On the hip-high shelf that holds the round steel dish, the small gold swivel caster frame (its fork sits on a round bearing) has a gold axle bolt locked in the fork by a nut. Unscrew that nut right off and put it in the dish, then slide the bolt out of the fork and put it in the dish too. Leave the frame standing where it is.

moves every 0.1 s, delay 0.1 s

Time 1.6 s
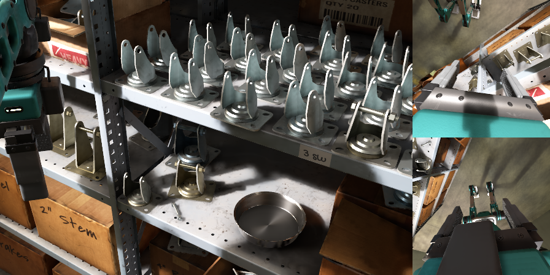C534 R442590370500600500523500403094e447549297 L416595441500600500477500597094e351541477

hold
R500498500 L500498500
R500493500e500493500 L500493500e500493500
R500486500e500485500 L500486500e500485500
R500480500e500480500 L500480500e500480500
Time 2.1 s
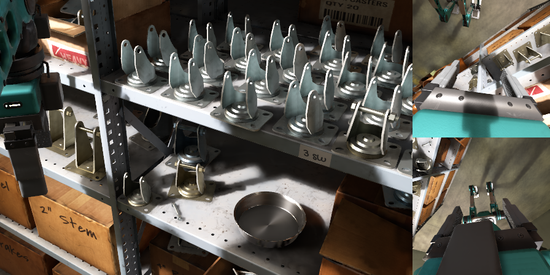C534 R442588369500600500523500403094e447548297 L416593441500600500477500597094e351540477

R500475500e499478501 L500475500e499478499
R500475500e499478501 L500475500e499478499
R500479500e500480500 L500479500e500480500
R500481500e500480500 L500481500e500480500
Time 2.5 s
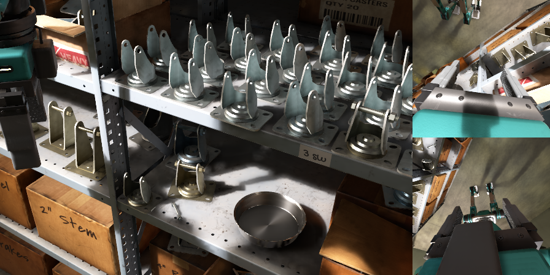C534 R442577369500600500523500403094e447539298 L416583441500600500477500597094e351530476

R500481500e500480500 L500481500e500480500
R500480500e500480500 L500480500e500480500
R500481500e500481500 L500481500e501481501
R500481500e500481500 L500481500e500481500
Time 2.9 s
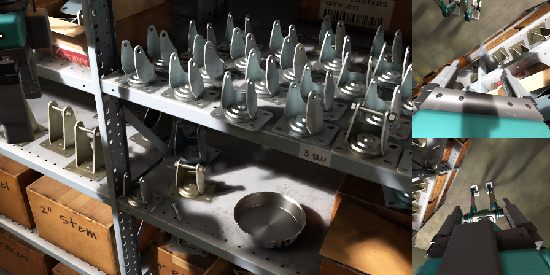C534 R442569369500600500523500403094e447530297 L416574441500600500477500597094e351521476

R500481500e500481500 L500481500e500481500
R500481500e500481500 L500481500e500481500
R500482500e500481500 L500482500e500481500
R500486500e501483500 L500485500e501482501
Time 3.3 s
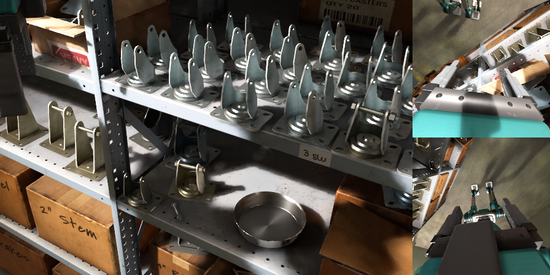C534 R442560369500600500523500403094e447521297 L416565441500600500477500597094e351513476

R500492500e502488499 L500492500e501487502
L500498500
hold
hold
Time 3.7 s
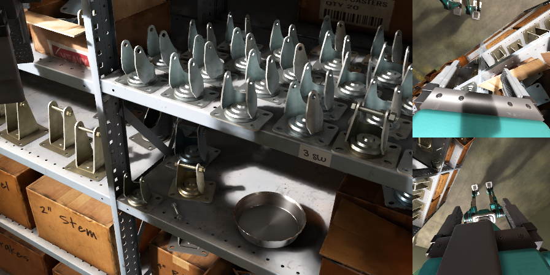C534 R442557370500600500523500403094e447516297 L416563441500600500477500597094e351507477

hold
hold
L496494501504503497488
L490489502507506493476
L484484503511510487500
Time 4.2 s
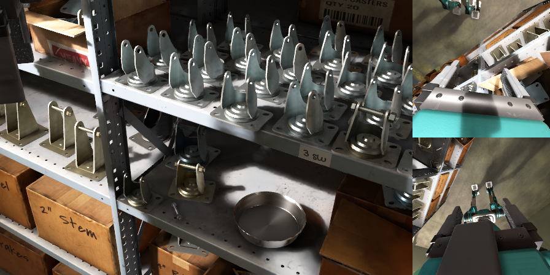C534 R442557370500600500523500403094e447516297 L415562441502600502479498598094e350508477

L481483504513513483469
L483488503511516482500
L488495501506519484475
L495508499495519490500
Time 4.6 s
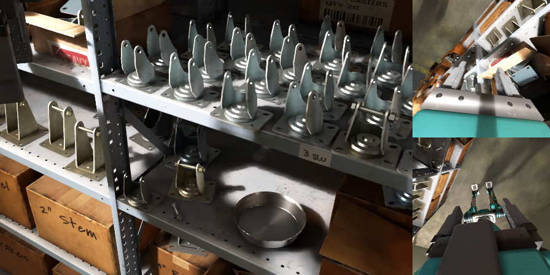C534 R442557369500600500523500403094e447516297 L408555442527595516496484599062e338516480

L501522497486519497485
L505537496483518506500
L505548496486517513500
L503555498494517515500
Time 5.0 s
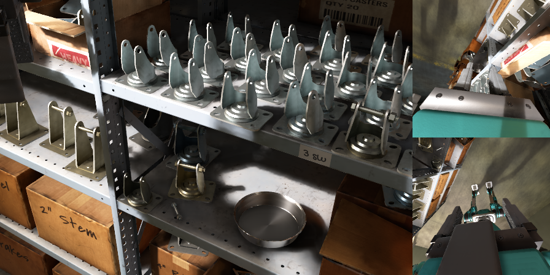C534 R442557370500600500523500403094e447516297 L407564441534594492523499597038e340546490

L501559500501518514500
L500563500504519510500
L498565499505521505500
L497567497504521499500
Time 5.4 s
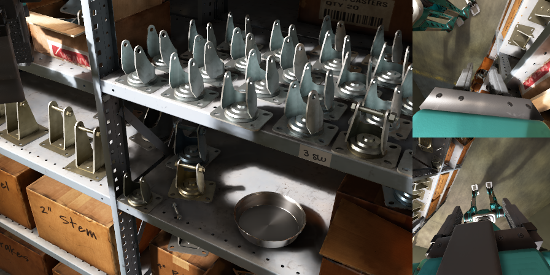C534 R442557369500600500523500403094e447516297 L408590441511598483548510587038e342550491

L496568496503520495500e495538499
L494568493501517492500e486552492
L493566491499513491500e475550488
L493561490497509488500
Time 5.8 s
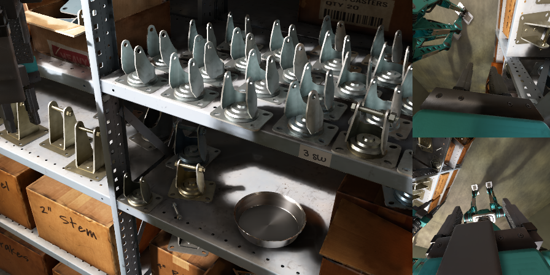C534 R442557370500600500523500403094e447517297 L406620439511598484572504569038e340564489

L495557492497507485500
L502549496502508482500
L510540498508511480500
L518528499514514483500
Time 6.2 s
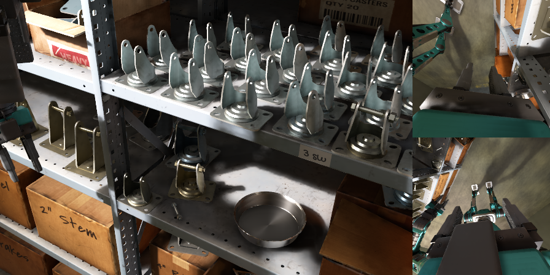C534 R442557369500600500523500403094e447516297 L405646435529593479580489559038e325579481

L525517500519514486500
L531509501522513489500e512540481
L534504501523513492500e519541480
L538500502525511495500
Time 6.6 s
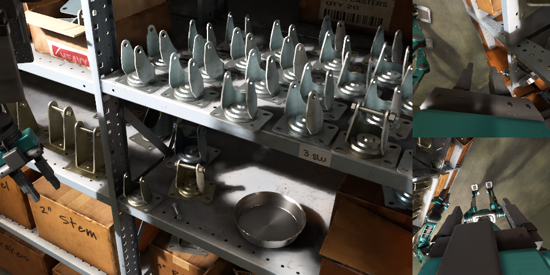C534 R442557369500600500523500403094e447516297 L415655435546589495584458534038e326594473

L540498502526509497500
L543495502527508499500
L544492502528507502500
L545489501530507503500
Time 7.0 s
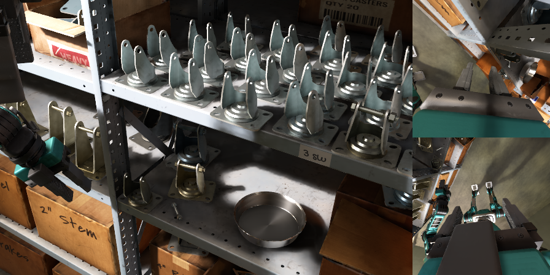C534 R442557369500600500523500403094e447516297 L432654436550584522585448502038e343611464

L545486500531506504500
L543482499532505505500
L542478497532504506500
L541475496532503506500
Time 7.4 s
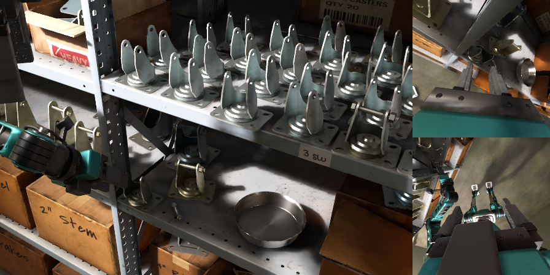C534 R442557369500600500523500403094e447516297 L452648436548569554588461472038e369618453

L541473496532501506500
L541470498531498506500
L541468500529496508500
L538467503527493510500
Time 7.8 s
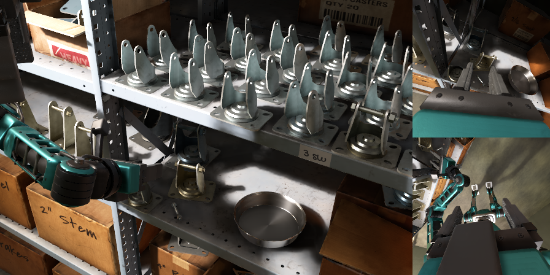C534 R442557369500600500523500403094e447516297 L470636435543541581590488458038e393614441

L535468506523491511500
L528472508518490510500
L520476508513490509500
L513483507508492507500
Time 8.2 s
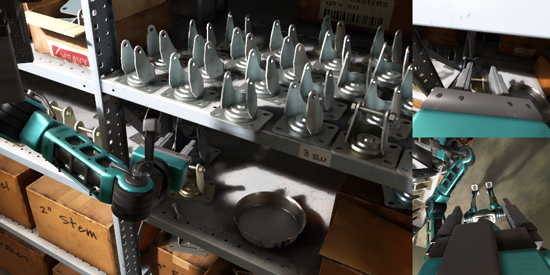C534 R442557369500600500523500403094e447516297 L485622437527515595594517471038e411603428

L508489505504495504500
L503496503502497502500
L501500501500499501500
hold
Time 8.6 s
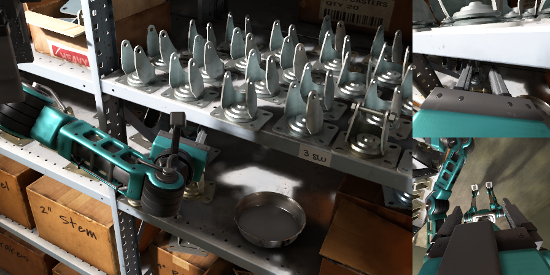C534 R442557369500600500523500403094e447516297 L489617439517508598595526482038e417597421

L500500500
hold
hold
R500504500e500503500 L500504500e500504500
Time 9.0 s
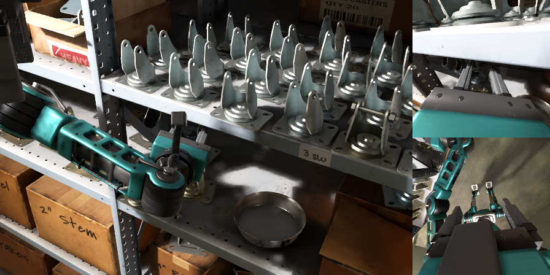C534 R442557369500600500523500403094e447516297 L489617439517509598595526481038e417597421

R500510500e500510500 L500511500e500511500
R500517500e500517500 L500518500e500518500
R500523500e500522500 L500523500e500521499
R500527500e501524499 L500527500e499522497
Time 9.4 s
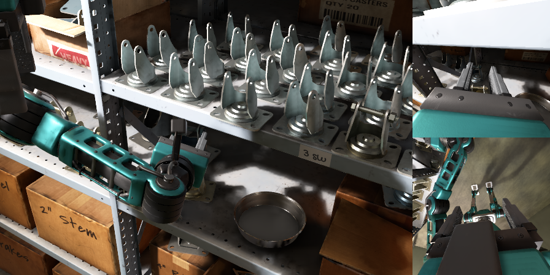C534 R442562369500600500523500403094e447521297 L489621440517509598595526481038e417601421

R500525500e501523500 L500525500e499522498
R500521500e500521500 L500520500e500521500
R500519500e500520500 L500519500e500520501
R500520500e500520500 L500520500e500520500
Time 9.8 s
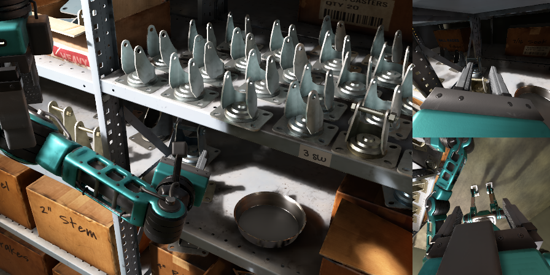C534 R442573369500600500523500403094e447531297 L489632439517509598595526481038e417611420

R500520500e500520500 L500520500e500520500
R500519500e500520500 L500520500e500520501
R500520500e500520500 L500520500e500520501
R500520500e500520500 L500520500e500520500
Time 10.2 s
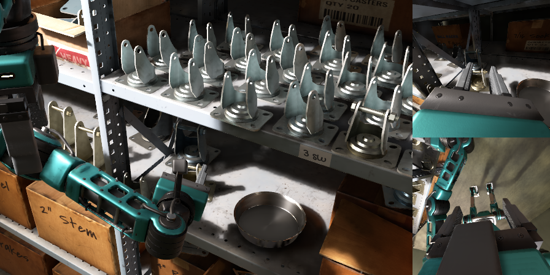C534 R442581369500600500523500403094e447540297 L489641439517509598595526481038e417620420

R500516500e499518500 L500516500e500520502
R500509500e498513501 L500509500e500516504
Le500506503
L500500500
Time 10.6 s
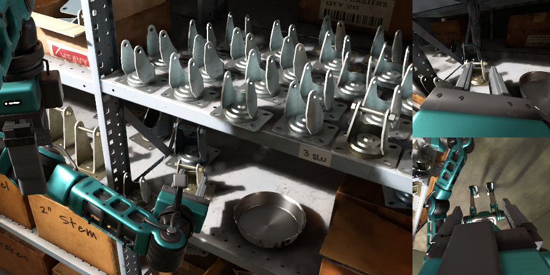C534 R442588369500600500523500403094e447547297 L489648439517509598595526481038e417628421

hold
hold
hold
L506501509505501508500
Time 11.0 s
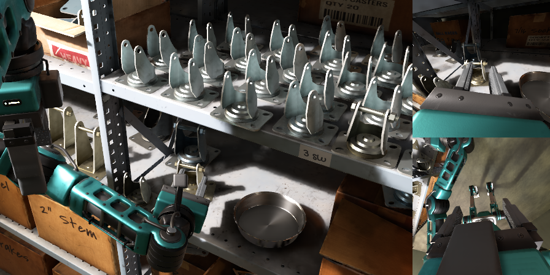C534 R442588370500600500523500403094e447547297 L489648440517509598595526481038e417628421

L511502519509501515500
L511501523509500514500
L509501521506501510500
L507500519503501505500
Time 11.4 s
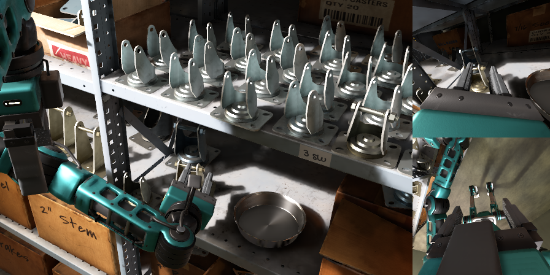C534 R442588369500600500523500403094e447547297 L492648446516502599589543484038e419625420

L504500517
L502500512
L500501508
L497500504
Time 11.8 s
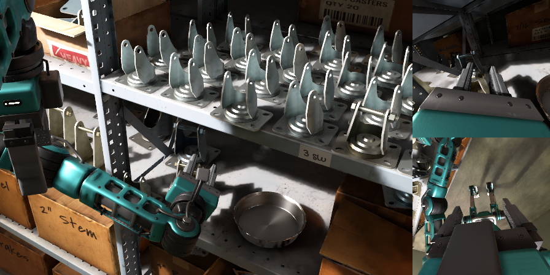C534 R442588369500600500523500403094e447547297 L494648453517500599587547485038e419625422

L494500502
L492500498
L490500495
L490501494500500497500
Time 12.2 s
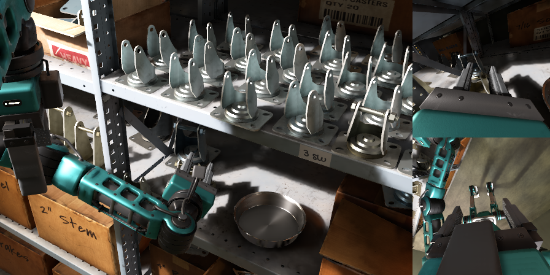C534 R442588369500600500523500403094e447547297 L492648454517500598587547485038e417626426

L489502496499500494500
L488502498498500488500
L488502501497499483500
L488503502496499480500
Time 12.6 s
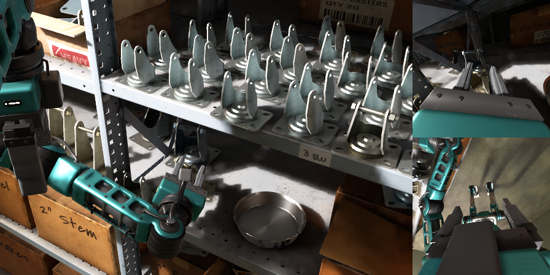C534 R442588369500600500523500403094e447547297 L487649452518500598591538484038e414630430

L488503503496500479500
L488503503497500481500
L488503503497500485500
L490502502498500492500e490509505
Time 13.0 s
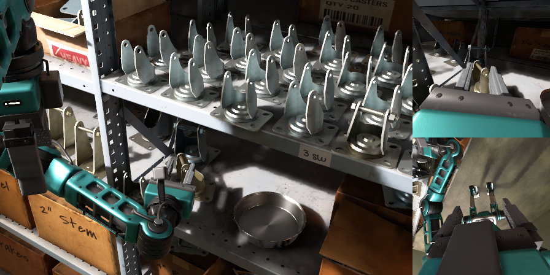C534 R442588369500600500523500403094e447547297 L482650453517500598598508483038e410633434

L493501501e492508501
L497502500e495506498
L500504500500500500492e498504495
L506504499e503500491
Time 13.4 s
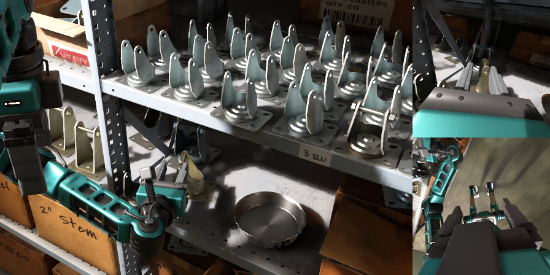C534 R442588369500600500523500403094e447547297 L479651454517500598598500483038e406637435

L510504498
L507503498
hold
hold
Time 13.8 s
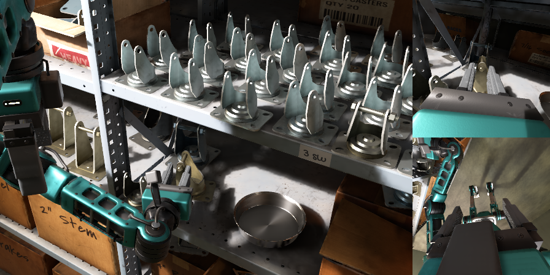C534 R442588369500600500523500403094e447547297 L482652453517500599599500483030e408636431

hold
hold
L500499502500502499492
L500499503501503499500
L500500503501502500500
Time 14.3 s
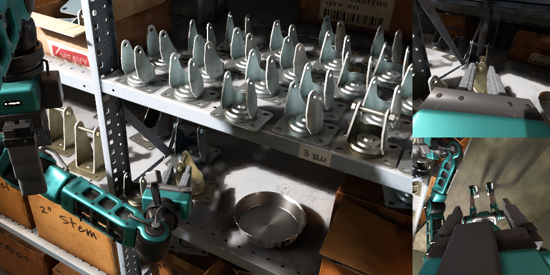C534 R442588369500600500523500403094e447547297 L482652453519500598598500481030e408636432

L500500501500501500483
hold
hold
hold
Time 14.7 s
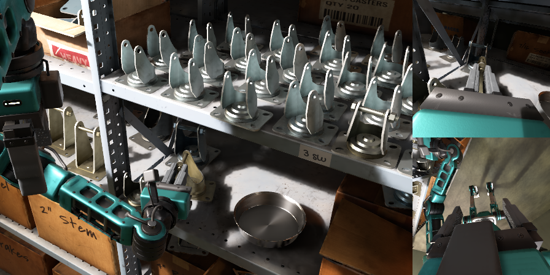C534 R442588369500600500523500403094e447547297 L482652454521500598598500479014e407637434

L500500500499500497500
L500500500496500482500
L500500500492500465500
L500501500490500456500
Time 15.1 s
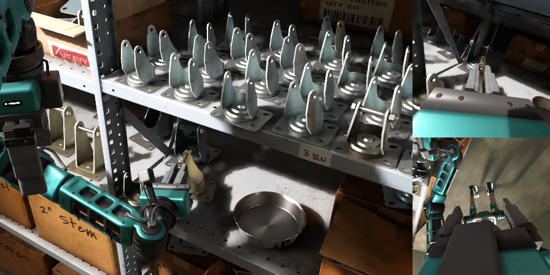C534 R442588369500600500523500403094e447547297 L482652454521499598596480480013e406637433

L500501500489500455500
L500501500489500456500
L500501500490500456500
L499502500490500455500
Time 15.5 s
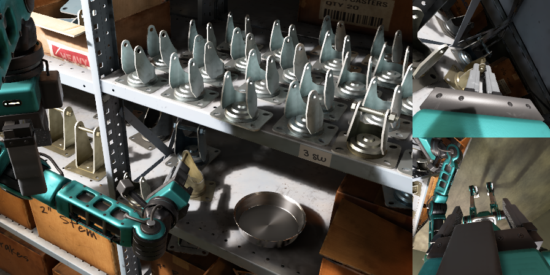C534 R442588369500600500523500403094e447547297 L482652454521499598561422486013e405639431

L499502500489500455500
L499502500489500456500
L499503500490500463510
L499503500498499498509
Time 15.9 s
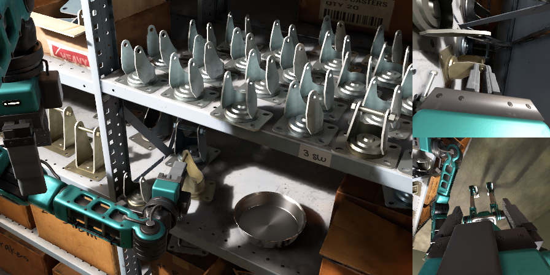C534 R442588369500600500523500403094e447547297 L482651454521498598499400499013e404641429

L499504500507499537500
L499502500512499555500e504495508
L500499500513500558500
L500499501513500558500
